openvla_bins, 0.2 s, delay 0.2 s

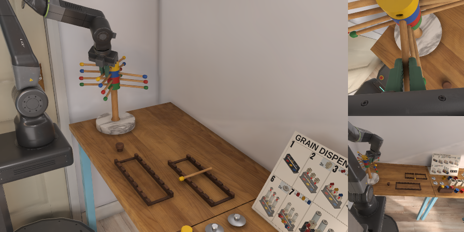R -296 -183 1482, -9 62 78, 96 26 -10, 9. Camera 800, 2 -90 -44

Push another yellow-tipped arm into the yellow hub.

129 126 132 128 128 128 0
